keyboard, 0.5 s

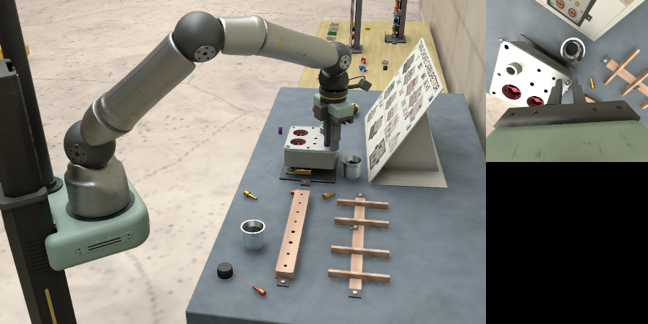R 199 644 1301, 0 100 0, 44 0 -90, 18. Base. Camera 746, -2 47 88, 100 4 0

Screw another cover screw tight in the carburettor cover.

> e11 x18
